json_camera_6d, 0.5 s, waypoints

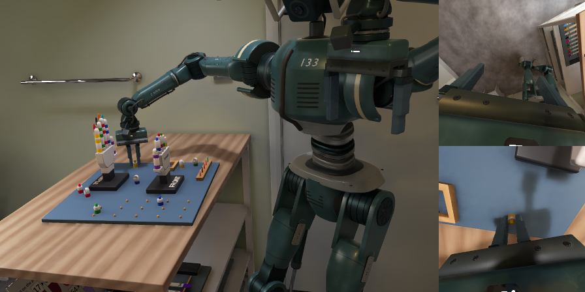R -315 57 1528, 6 95 31, -97 14 -22, 16. L 226 -44 647, 7 95 32, -58 -22 78, 110. Base. Camera 552, -7 -95 -32
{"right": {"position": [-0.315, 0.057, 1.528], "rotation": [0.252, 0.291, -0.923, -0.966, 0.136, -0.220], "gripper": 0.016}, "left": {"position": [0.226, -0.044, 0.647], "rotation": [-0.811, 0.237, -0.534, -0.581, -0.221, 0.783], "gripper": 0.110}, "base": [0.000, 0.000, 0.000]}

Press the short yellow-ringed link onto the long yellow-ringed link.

{"right": {"position": [-0.315, 0.040, 1.521], "rotation": [0.247, 0.291, -0.924, -0.967, 0.135, -0.216], "gripper": 0.000}, "left": {"position": [0.226, -0.044, 0.647], "rotation": [-0.811, 0.237, -0.534, -0.581, -0.221, 0.783], "gripper": 0.110}, "base": [0.000, 0.000, 0.000]}
